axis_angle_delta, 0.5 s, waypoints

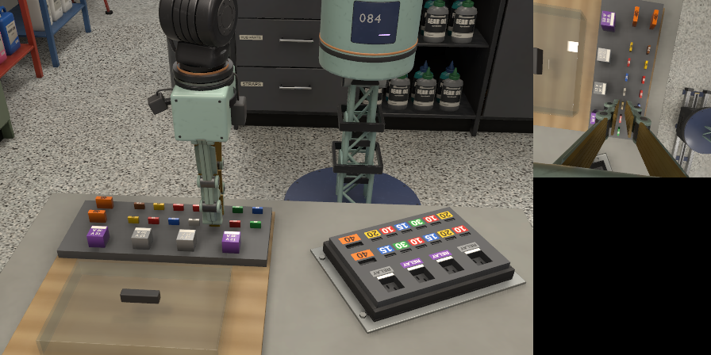R 924 -342 66, -1 0 -100, -100 0 1, 16. Base. Camera 1729 -198 659, -84 -5 -55, -6 100 0

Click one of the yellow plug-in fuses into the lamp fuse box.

position: -0.1 0.0 -1.3; rotation: -0.61 -0.63 -0.47 0.6
base: 0.0 0.0 0.0
